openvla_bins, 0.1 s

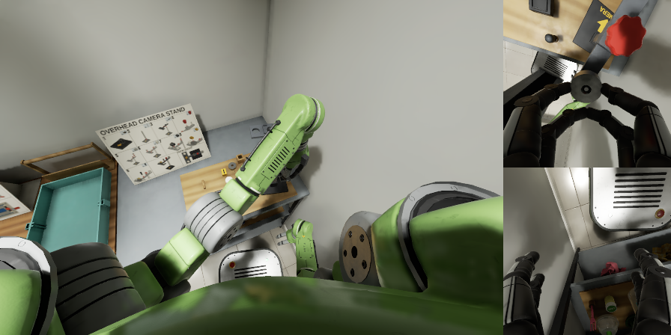R 223 402 944, 0 52 85, -99 11 -7, 126, tips 18 -74 147, 18 74 147, -18 74 147, -18 -74 147. L 132 19 591, 7 56 83, 79 -54 30, 35, tips 18 24 146, 18 -27 146, -18 -5 140, -18 5 140. Base. Head -7 59. Camera 1663, 0 -52 -85

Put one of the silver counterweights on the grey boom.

128 128 128 128 128 128 255 128 128 128 128 128 128 128 128 128 128 128 128 128 129 129 128 128 128 42 128 128 128 127 128 128 128 128 127 128 128 128 128 128 128 128 128
